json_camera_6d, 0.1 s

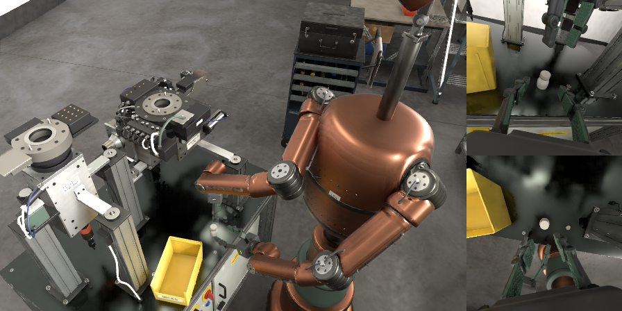R -74 258 1591, -1 72 69, 11 -68 72, 50. L -37 362 1627, -67 -14 73, 68 -50 53, 72. Camera 1457, 1 -72 -69
{"right": {"position": [-0.074, 0.258, 1.591], "rotation": [-0.994, -0.079, 0.071, 0.106, -0.684, 0.721], "gripper": 0.050}, "left": {"position": [-0.037, 0.362, 1.627], "rotation": [-0.286, -0.854, -0.435, 0.682, -0.500, 0.534], "gripper": 0.072}}

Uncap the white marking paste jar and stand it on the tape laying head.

{"right": {"position": [-0.075, 0.260, 1.591], "rotation": [-0.995, -0.073, 0.066, 0.097, -0.685, 0.722], "gripper": 0.050}, "left": {"position": [-0.037, 0.363, 1.629], "rotation": [-0.290, -0.855, -0.431, 0.680, -0.500, 0.535], "gripper": 0.073}}
